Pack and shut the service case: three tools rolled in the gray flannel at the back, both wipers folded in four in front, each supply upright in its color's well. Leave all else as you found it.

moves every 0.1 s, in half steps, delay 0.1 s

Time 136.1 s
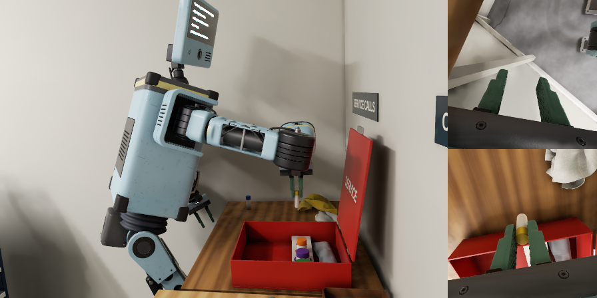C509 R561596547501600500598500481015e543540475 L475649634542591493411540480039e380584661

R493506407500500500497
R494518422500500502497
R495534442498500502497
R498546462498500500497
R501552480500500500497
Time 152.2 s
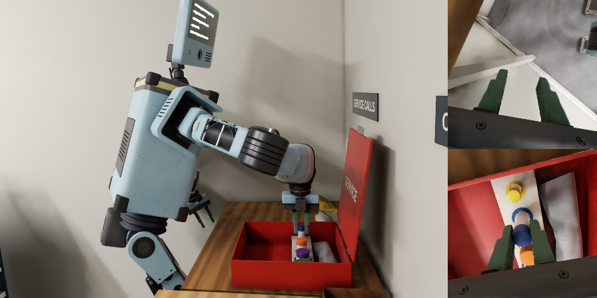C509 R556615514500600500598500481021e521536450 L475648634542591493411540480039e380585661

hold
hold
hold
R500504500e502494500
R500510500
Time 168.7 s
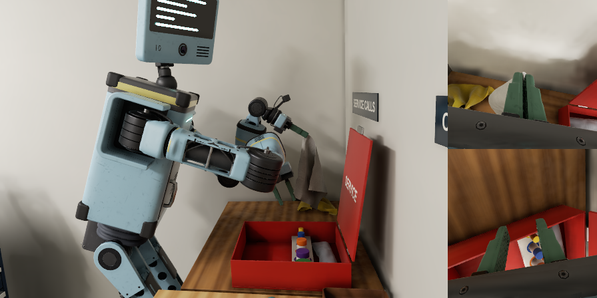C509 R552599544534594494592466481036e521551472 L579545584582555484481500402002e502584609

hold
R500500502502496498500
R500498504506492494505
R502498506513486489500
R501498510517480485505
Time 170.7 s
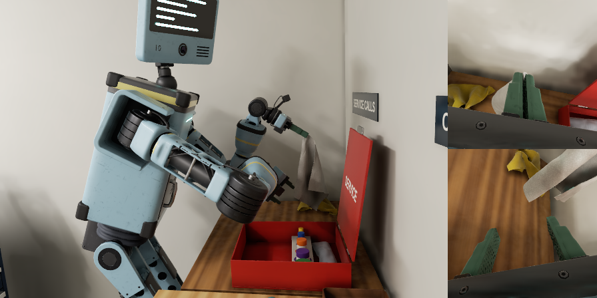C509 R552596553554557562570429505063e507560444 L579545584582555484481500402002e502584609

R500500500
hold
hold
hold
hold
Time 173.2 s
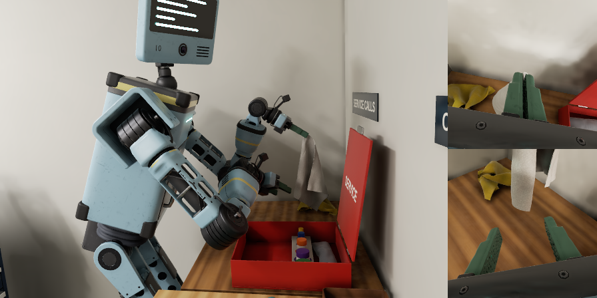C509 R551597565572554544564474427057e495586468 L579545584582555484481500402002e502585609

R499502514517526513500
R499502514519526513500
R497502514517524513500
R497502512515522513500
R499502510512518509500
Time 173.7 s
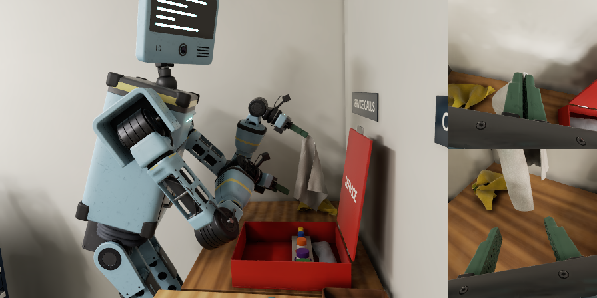C509 R551598569575556535547494412057e490592479 L579545584582555484481500402002e502585609

R500502506508512504500
R500500502504504502500
hold
R500500500500500500500
hold
hold
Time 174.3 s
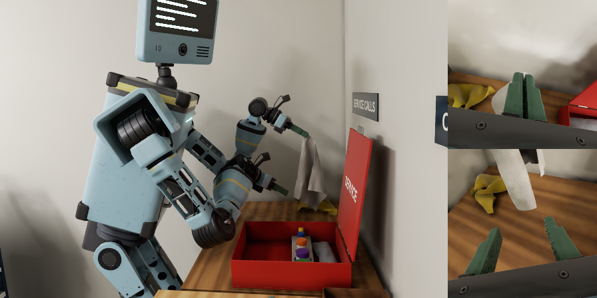C509 R551598570575557533540500408057e488594484 L579545584582555484481500402002e502585609

L500500500494496502500
L500500500488492503500
L500500502476484505500
L500500504466476506500
L500500502460474508500
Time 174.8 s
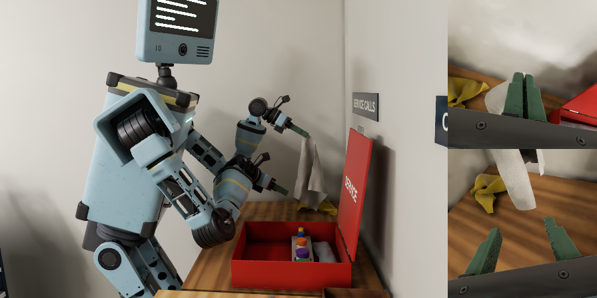C509 R551598570575557533540500409057e488594484 L579545584582555484490486401002e502585606

L500500502458472508500
L502500502458470508500
L502498502460470508500
L500500502457472510500e497496478
L500500502457472510500e502500504
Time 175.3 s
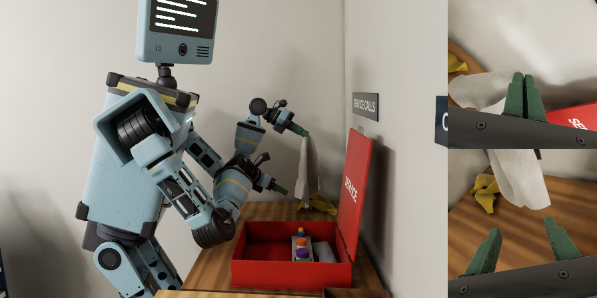C509 R551598570575557533540500409057e488594484 L579545584582554484517450415002e499585594

L502500504458472508500e502500506
L502500504458472508500e500500498
L500500504458472508500e498498492
L500498502458470508500e498498494
L500500502457470510500e500498502
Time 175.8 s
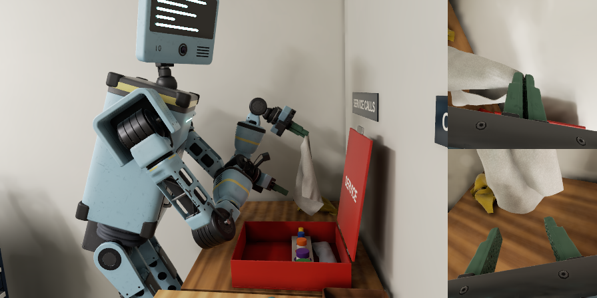C509 R551598570575557533540500409057e488594484 L579545585582554484540424449002e499585593

L500500502457472510500e502500506
L500500502460474508500e500500500
L500500502462474508500e500502502
L500500502472480506500e502500506
L502500502482488503500
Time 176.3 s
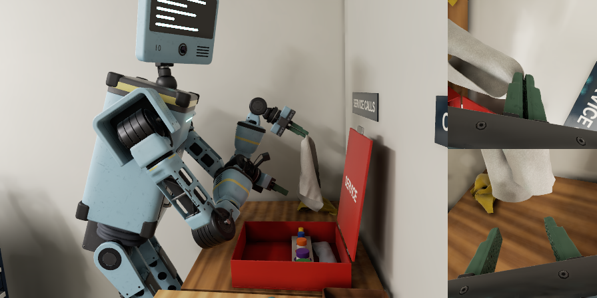C509 R551598570575557533540500409057e487594484 L579545586582555484554416491002e499585593

Le500502502
L500500500498498500500
hold
hold
hold
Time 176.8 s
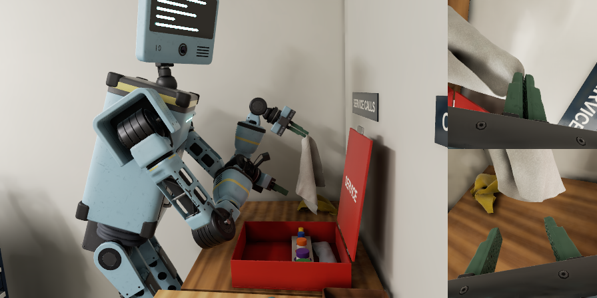C509 R551598570575557533540500409057e487594484 L579545586582554484555416498002e499585594

hold
hold
hold
hold
hold
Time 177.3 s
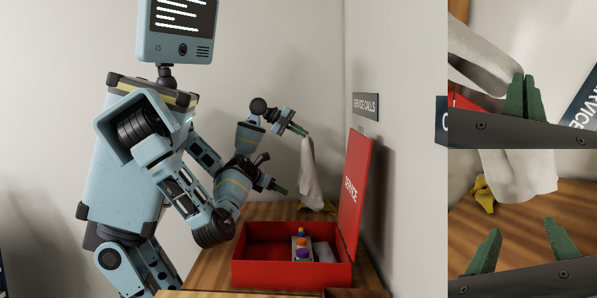C509 R551598570575557533540500409057e487594484 L579545586582554484555416498002e499585594

hold
hold
hold
hold
hold
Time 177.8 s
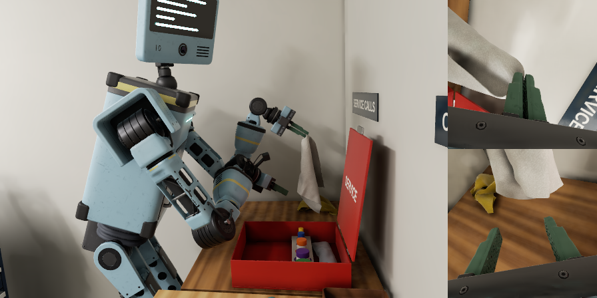C509 R551598570575557533540500409057e488594484 L579545586582554484555416498002e499585594

hold
hold
hold
hold
hold
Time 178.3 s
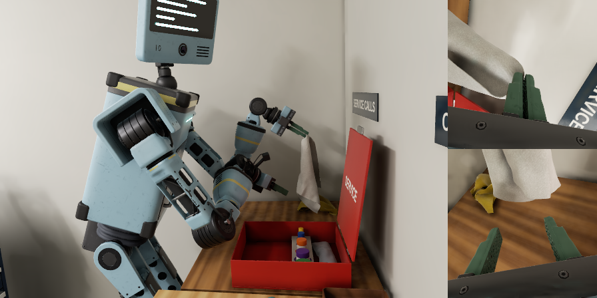C509 R551598570575557533540500409057e488594484 L579545586582554484555416498002e499585594

hold
hold
hold
hold
hold
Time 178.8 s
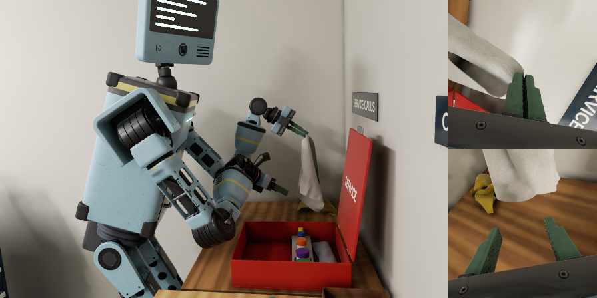C509 R551598570575557533540500409057e487594484 L579545586582554484555416498002e499585594

hold
hold
hold
hold
hold
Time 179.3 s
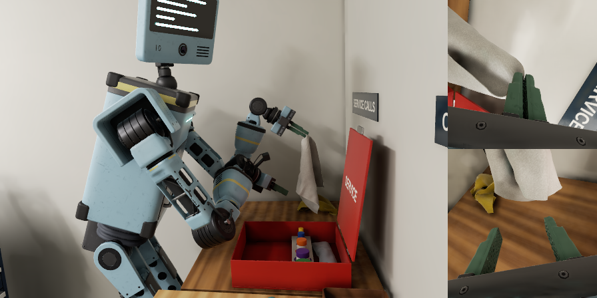C509 R551598570575557533540500409057e487594484 L579545586582554484555416498002e499585594

hold
hold
hold
hold
hold
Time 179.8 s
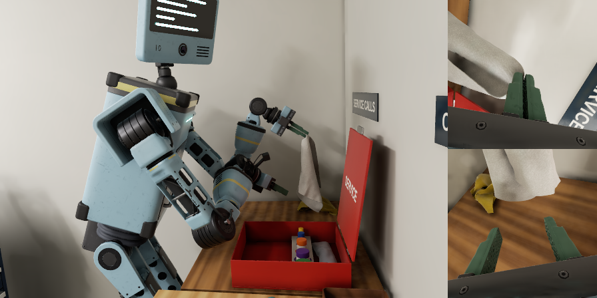C509 R551598570575557533540500409057e487594484 L579545586582554484555416498002e499585594

hold
hold
hold
hold
hold
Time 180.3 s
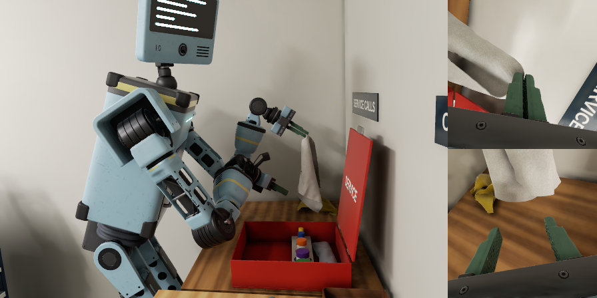C509 R551598570575557533540500409057e487594484 L579545586582554484555416498002e499585594

hold
hold
hold
hold
hold
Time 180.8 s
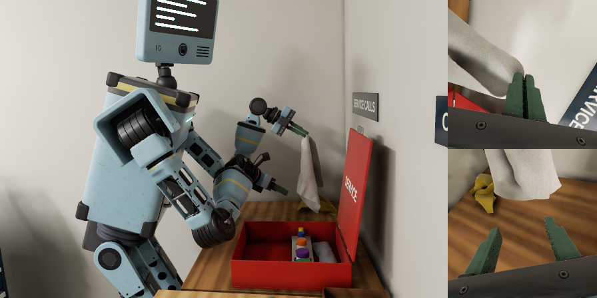C509 R551598570575557533540500409057e487594484 L579545586582554484555416498002e499585594

hold
hold
hold
hold
hold
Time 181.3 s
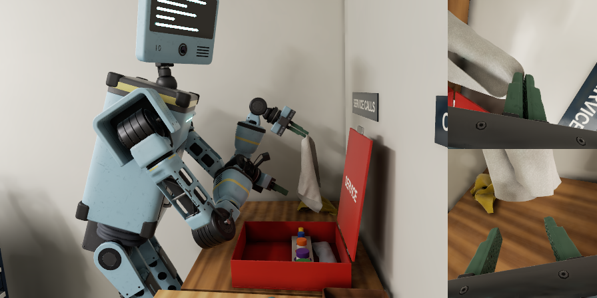C509 R551598570575557533540500409057e487594484 L579545586582554484555416498002e499585594

hold
hold
hold
hold
hold
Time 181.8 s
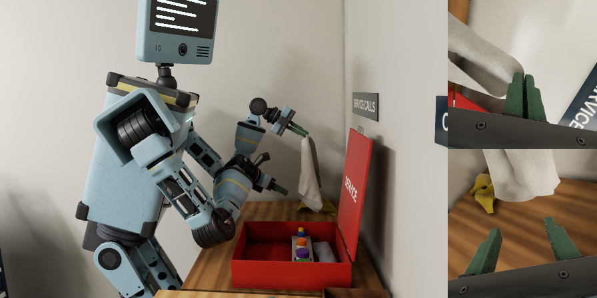C509 R551598570575557533540500409057e487594484 L579545586582554484555416498002e499585594

hold
hold
hold
hold
hold
R502500500500500500497 L502500500498496500500
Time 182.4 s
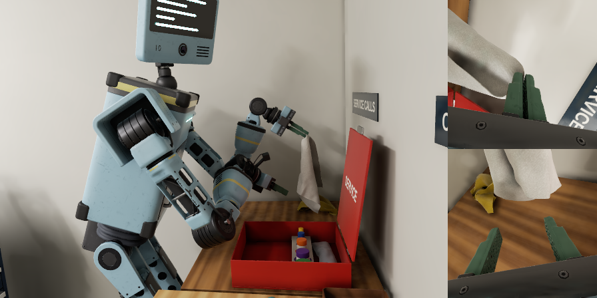C509 R551598570575557533540500409057e487594484 L579545586582554484555416498002e499585594

L504500502500492500500
R504500498502498498500 L506500504500484500500
R506500496502496498500 L508498506500478498500
R508502496500496498500 L510500507500474498500
R508500496500496498500e509494486 L510500509500474498500
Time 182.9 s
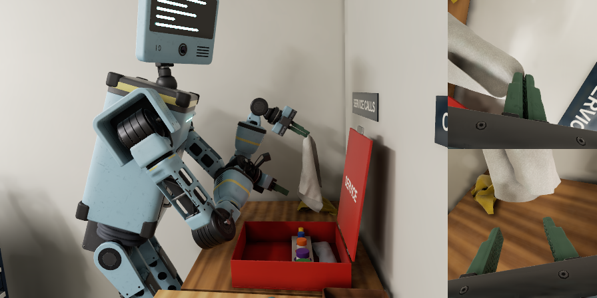C509 R552598570575556534542500409054e488594482 L581545587584554493554416504002e499585592

R508502496502496498500 L509500511500474498500
R508500498 L507500510500472498500
R508502498500498498500 L508500508502472498500e504494494
R508500496500496496500 L508498506502474498500
R508502496 L510500509500474498500
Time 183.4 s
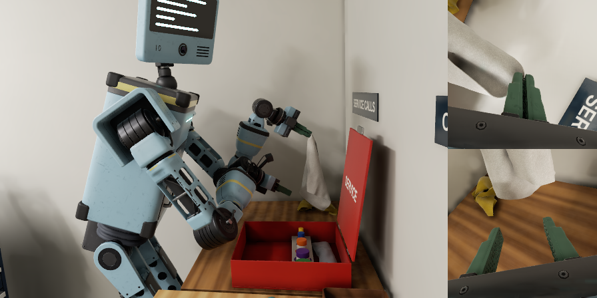C509 R554598569575555537544500410054e489593480 L583545589584553514550415517002e499584589

R508502496502496498497 L508500508500472498500
R506502498502496498500 L508500508500472498500
R508502496500496498500 L508500508500474498500
R508500496500496498500 L508500508500474498500
R508500496502496498500 L506500508500472498500
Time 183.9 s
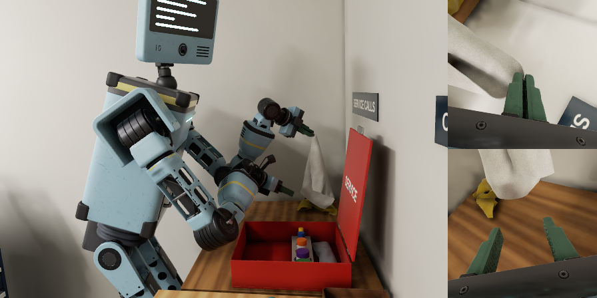C509 R556599568575553540547500412054e490592477 L585545592578551535543414528002e501581586

R508502498502498498500 L506500506500472500500
R508502498500498498500 L506500508500474500500e514484495
R508500496500496498500 L506500508502474498500e514484499
R506500496502496498500 L506500508502476498500
R506500498502498498500 L504498504500482498500
